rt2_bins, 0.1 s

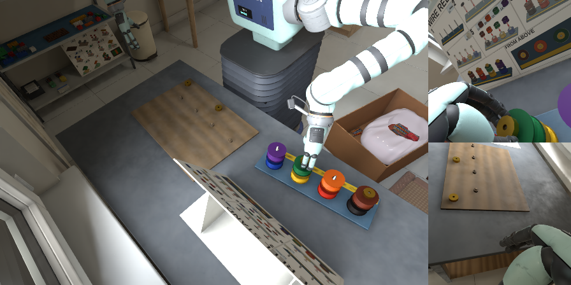R 422 -366 902, -45 -3 -89, 64 69 -34, 81, tips 13 -10 103, 18 89 104, 3 90 105. L 428 470 846, -1 1 -100, -83 -56 0, 19, tips 13 -23 104, 20 -56 105, 5 -54 105. Base. Camera 873 617 1500, -38 -47 -80, -72 70 -7

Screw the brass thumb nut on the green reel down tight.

0 128 128 128 128 128 128 0 128 128 128 128 128 128 128 128 128 128 128 128 128 128 95 241 128 128 128 128 128 128 128 128 128 128 128 128
